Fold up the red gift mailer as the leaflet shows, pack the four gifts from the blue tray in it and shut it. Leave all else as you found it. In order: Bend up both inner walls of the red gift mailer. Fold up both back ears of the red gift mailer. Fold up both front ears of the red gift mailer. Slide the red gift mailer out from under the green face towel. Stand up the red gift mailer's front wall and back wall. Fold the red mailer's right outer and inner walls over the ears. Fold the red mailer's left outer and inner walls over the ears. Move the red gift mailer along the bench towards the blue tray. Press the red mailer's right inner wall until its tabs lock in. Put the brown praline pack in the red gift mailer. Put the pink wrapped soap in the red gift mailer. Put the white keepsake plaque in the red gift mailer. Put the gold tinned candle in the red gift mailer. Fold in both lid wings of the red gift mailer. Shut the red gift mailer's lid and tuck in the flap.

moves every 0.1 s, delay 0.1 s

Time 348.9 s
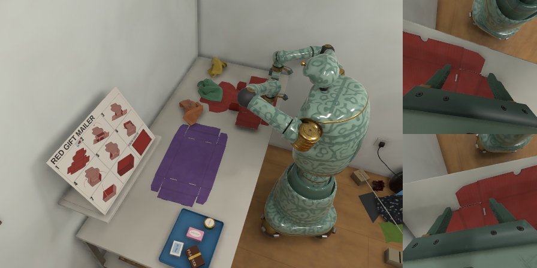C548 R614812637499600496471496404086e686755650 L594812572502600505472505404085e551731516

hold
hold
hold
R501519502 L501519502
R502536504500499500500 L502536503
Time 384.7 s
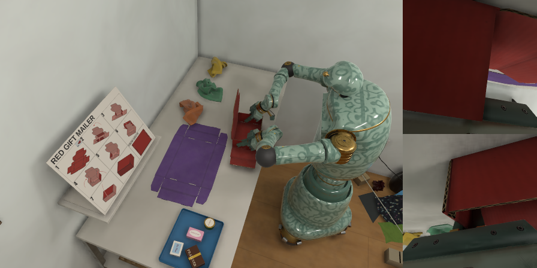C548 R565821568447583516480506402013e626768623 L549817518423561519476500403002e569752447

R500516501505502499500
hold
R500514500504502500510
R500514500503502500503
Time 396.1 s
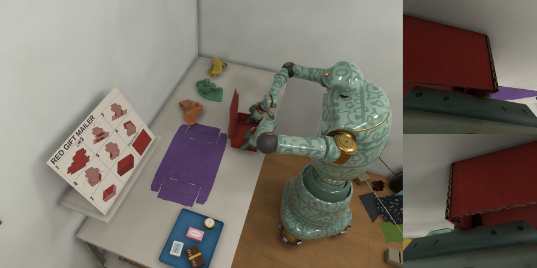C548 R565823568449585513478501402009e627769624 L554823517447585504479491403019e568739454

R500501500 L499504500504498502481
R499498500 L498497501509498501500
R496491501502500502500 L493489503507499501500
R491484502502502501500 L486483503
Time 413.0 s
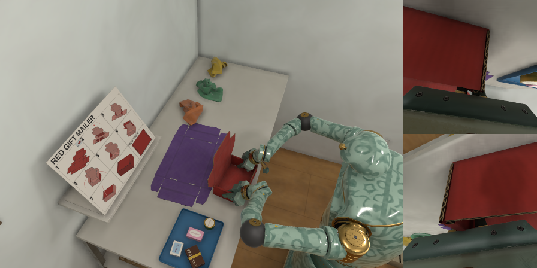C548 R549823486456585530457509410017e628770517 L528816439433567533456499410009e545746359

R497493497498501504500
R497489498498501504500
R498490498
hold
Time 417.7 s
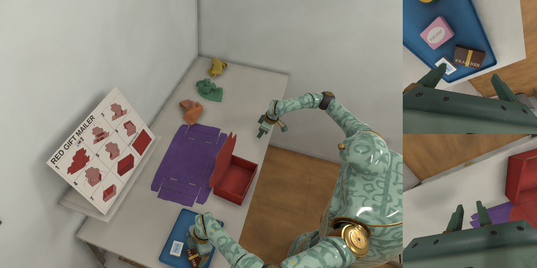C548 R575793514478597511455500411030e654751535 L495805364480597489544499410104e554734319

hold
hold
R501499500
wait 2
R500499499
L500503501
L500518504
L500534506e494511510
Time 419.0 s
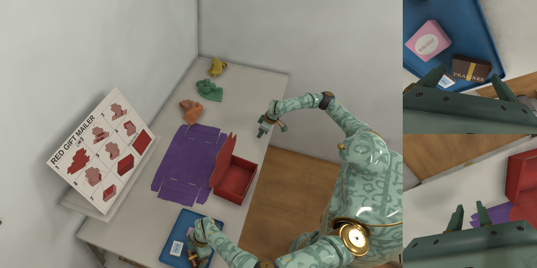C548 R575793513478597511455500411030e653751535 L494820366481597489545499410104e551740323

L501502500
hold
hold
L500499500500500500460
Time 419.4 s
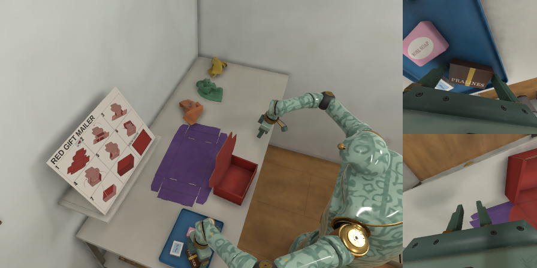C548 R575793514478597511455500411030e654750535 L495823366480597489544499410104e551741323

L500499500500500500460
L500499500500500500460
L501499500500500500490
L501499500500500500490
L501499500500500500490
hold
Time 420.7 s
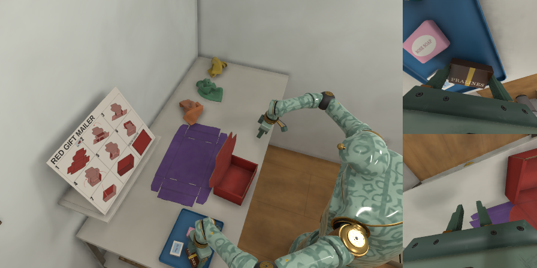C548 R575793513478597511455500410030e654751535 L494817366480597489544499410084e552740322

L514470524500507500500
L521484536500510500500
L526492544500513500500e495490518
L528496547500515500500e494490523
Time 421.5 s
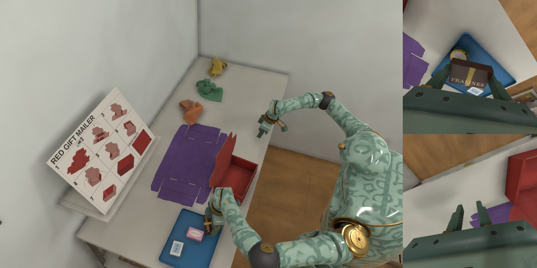C548 R575793513478597511455500411030e654750535 L512806397478597496513499401084e549731333

L529496547501515500500
L528496546501514500500
L528496546501514500500
L529495547500515499500
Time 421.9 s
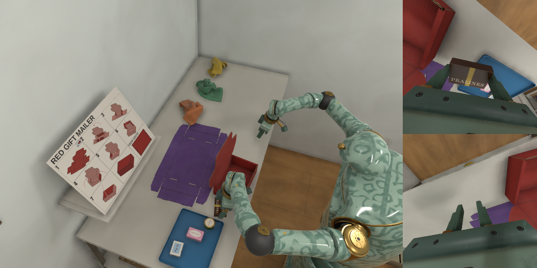C548 R575793513478597511455500411030e654750535 L524804417477597501492499400084e547729346

L529495547500515499500
L529495546501514500500
L529495546501514500500
L528494545501514500500
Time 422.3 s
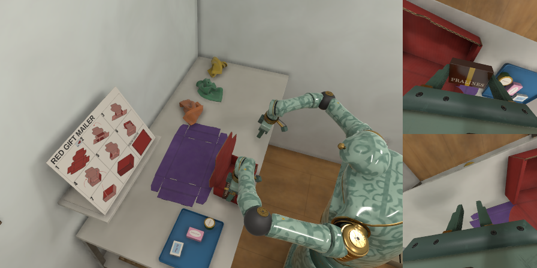C548 R575793514478597511455500411030e654750535 L535803437479598506471499404084e548729362

L526495542501513500500
L517497527501509500500
L507498511
L501499501
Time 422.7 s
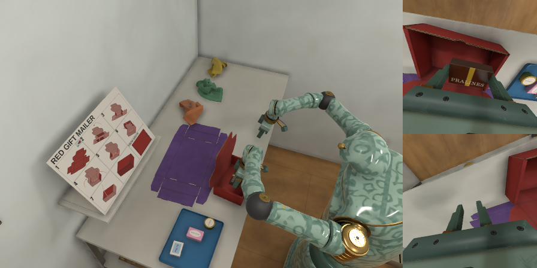C548 R575793514478597511455500411030e654750535 L544801451480598509457500410084e551730375

hold
hold
L500514500
L500529499
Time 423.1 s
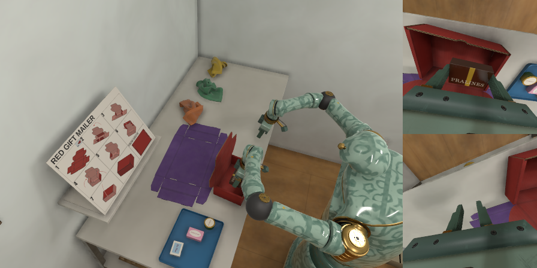C548 R575793514478597511455500411030e654750535 L544802451480598510457500410084e551730376

L501537499
L501535499
L501532499e500517506
L500527499
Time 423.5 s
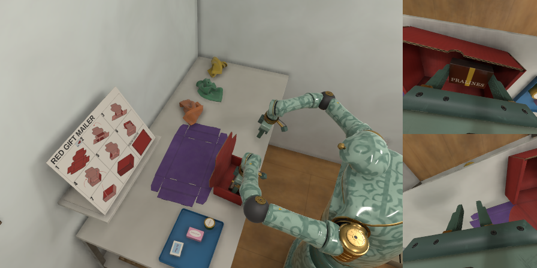C548 R575793514478597511455500411030e654750535 L544817451480598509457500410084e550738377

L501517500
L501508499500500500510
L500502500500500500509
hold
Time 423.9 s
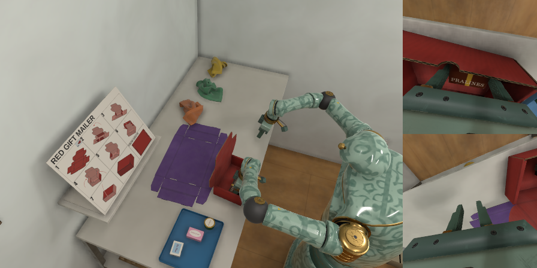C548 R575793514478597511455500411030e654750535 L544823451480598509457500410094e550742379

L500499500500500500500
hold
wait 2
L500478500
L500457500
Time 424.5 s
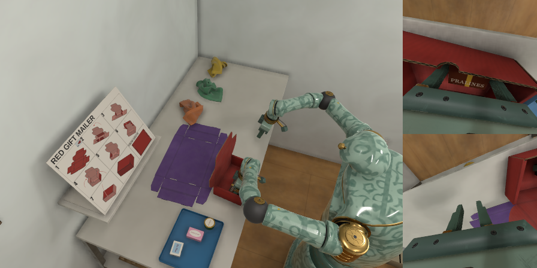C548 R575793514478597511455500411030e654750535 L544823451480598509457500410093e550743379

L499447499
L498452495500500500494
L487470481500499500500
L477489467500498500494
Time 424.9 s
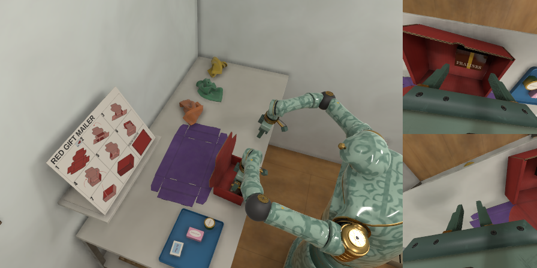C548 R575793514478597511455500411030e654750535 L543805451480597509457500410087e550732375

L470500459500497500500
L469503457499497500494
L470503456499497500500
L470504456499496500494
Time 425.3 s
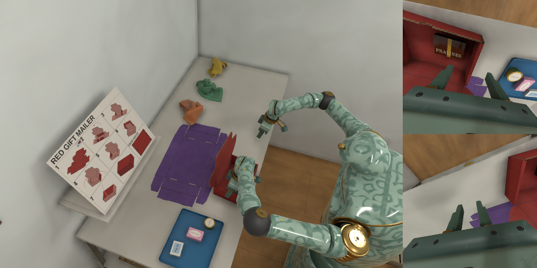C548 R575793513478597511455500410030e654750535 L532803435479597509460500408075e547731360

L469504457500496500500
L468503458500497500497
L467502459500497500500
L466502460499497500500
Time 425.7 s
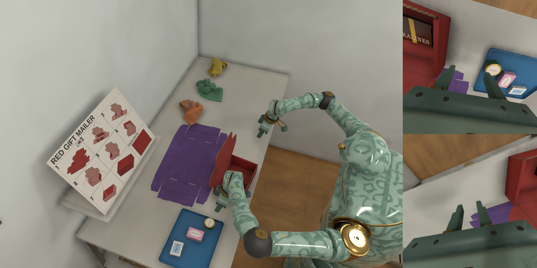C548 R575793514478597511455500410030e654750535 L519804417479598508465500407066e547734344

L464502461499497500500
L462501462500497500500e503505481
L462500464500497501500e503503485
L465499468500497501500
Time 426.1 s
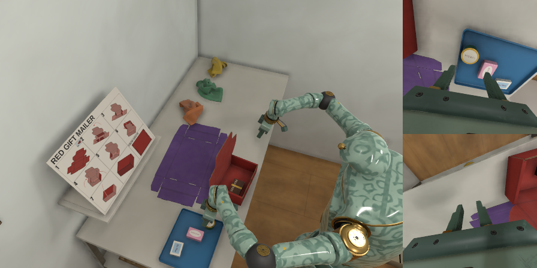C548 R575793514478597511455500411030e654750535 L505805401480598507468500405066e548737333

L477499480
L490500491
hold
hold
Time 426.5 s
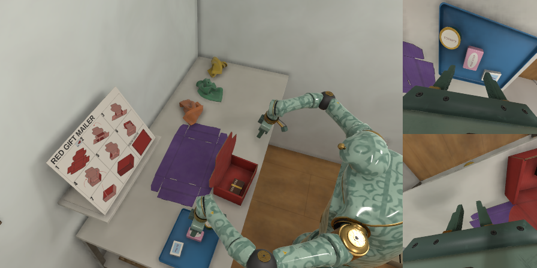C548 R575793514478597511455500411030e654750535 L494805391479598506471500404066e549738331

hold
L500517498500501500500
L499535496500503500500
L499542496
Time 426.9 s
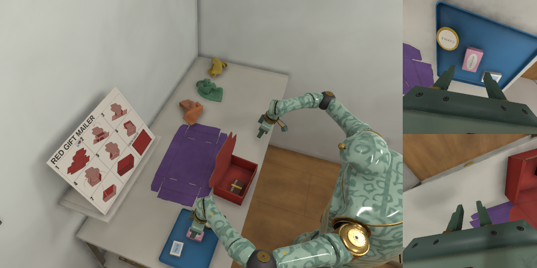C548 R575793514478597511455500411030e654750535 L494810391479598506470500405066e549740331

L500535498
L501521499
L501509500
hold
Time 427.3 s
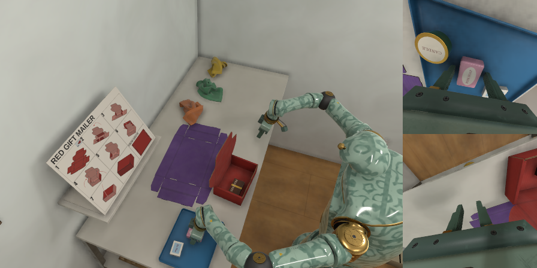C548 R575793514478597511455500411030e654750535 L494822390479598507469500405066e548747332

hold
L501499500500500500460
L501499499500500500460
L500499499500500500460
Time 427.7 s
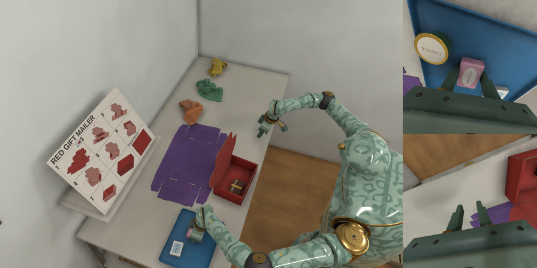C548 R575793514478597511455500411030e654750535 L494823390479598507468500405044e548747332

L500499500500500500490
L501499500500500500490
L501499500500500500490
hold
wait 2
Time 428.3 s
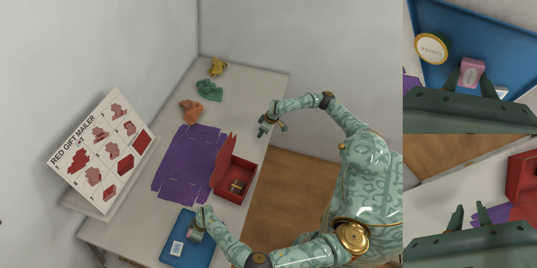C548 R575793514478597511455500411030e654750535 L494823390479598507469500405044e548747332

hold
L501476501
L503456502500502500500
L510456509500506500500e502477497
L518471516500511500500
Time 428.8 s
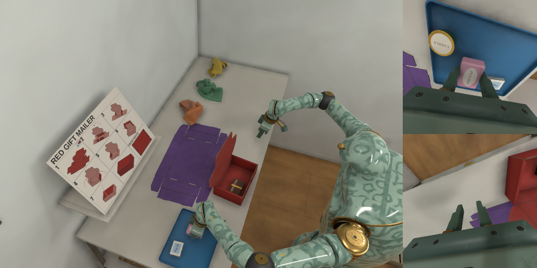C548 R575793514478597511455500411030e654750535 L495812391479597507467500406044e549743330

L525484524500516500500
L530492528500519500500
L532495530500520500500
L532496531500520499500
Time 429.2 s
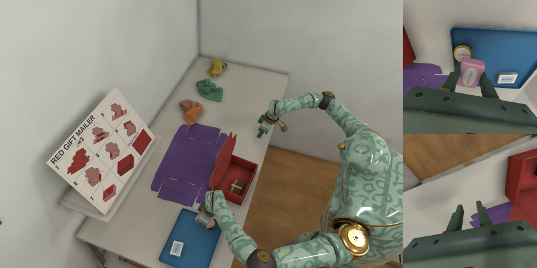C548 R575793514478597511455500411030e654750535 L505806401481597512445499416044e549739331

L530496532500520499500
L528496532500520500500
L526497531500520500500
L524497532501519500500
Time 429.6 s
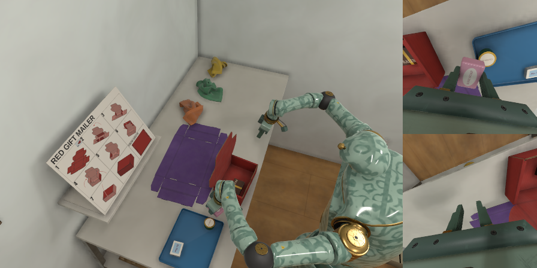C548 R575793514478597511455500411030e654750535 L517805415485598516424499435044e547739337

L523497533501519499500
L523497533500520499500e498499525
L523498533500520500500
L523497533501520500500
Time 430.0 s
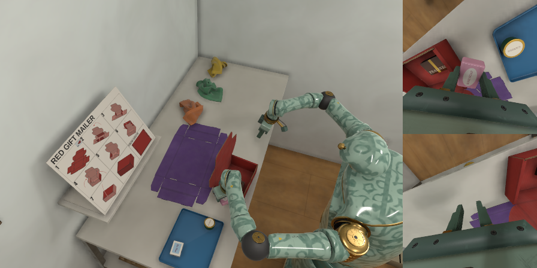C548 R575793514478597511455500411030e654750535 L526804429491598519408500460044e546739346

L523497533501520500500
L523497533500519500500
L523497534500519500500
L523497533501520500500
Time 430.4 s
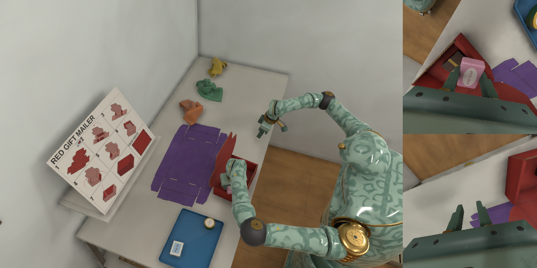C548 R575793513478597511455500411030e654750535 L536803443498598521401500487044e546740358

L523497533501520500500
L523498532500519500500
L523497533500519500500
L523497533501520500500
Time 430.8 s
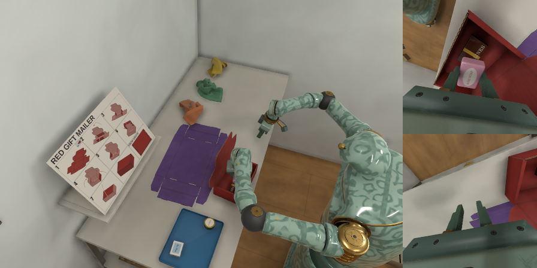C548 R575793514478597511455500411030e654750535 L545802457504598521401501516044e548743371

L523497532501520500500
L521498529501518500500
L513498519501511501500
L506499507
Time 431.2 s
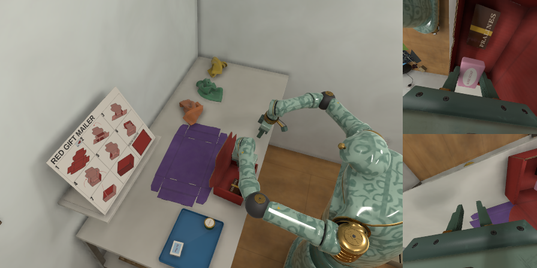C548 R575793514478597511455500411030e654750535 L554802470510598520409501542044e552745385

L501498500500501500500
hold
L500499500500500500500
hold
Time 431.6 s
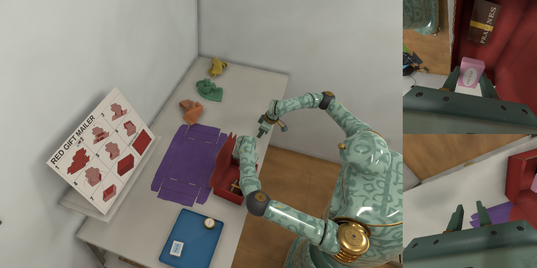C548 R575793514478597511455500410030e654750535 L554801471510598520410501544044e553746387

L501502499
L501514499
L501528499e500513501
L500536500
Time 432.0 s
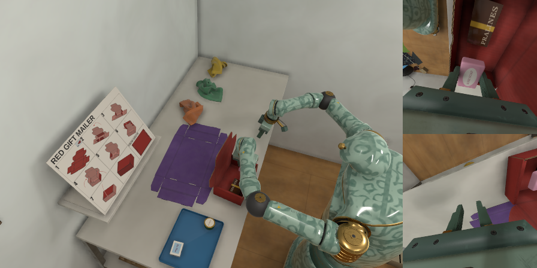C548 R575793514478597511455500411030e654750535 L554805471510598520410501543044e553747387

L500536499
L501532499
L501527499
L501517500
